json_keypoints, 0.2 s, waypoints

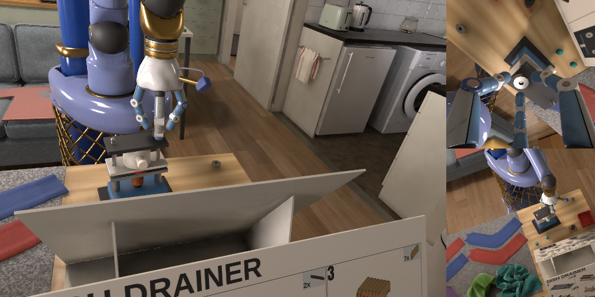R 489 -84 980, -1 -1 -100, -2 -100 1, 37, tips 0 -26 147, 23 13 147, -23 13 146. Base. Camera 980 -381 1285, -61 61 -52, 65 75 12
{"arm": {"points": [490.1, -83.3, 1099.8, 489.8, -55.9, 979.6, 488.7, -112.6, 980.1], "thumb": [0.0, -26.2, 146.6], "index": [23.1, 13.2, 146.7], "middle": [-22.9, 12.9, 146.5]}, "base": [0.0, 0.0, 0.000]}

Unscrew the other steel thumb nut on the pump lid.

{"arm": {"points": [490.5, -83.8, 1096.6, 503.3, -60.8, 976.4, 475.2, -107.4, 976.8], "thumb": [0.0, -24.2, 146.6], "index": [21.1, 12.2, 146.7], "middle": [-20.9, 11.9, 146.5]}, "base": [0.2, 0.1, 0.000]}
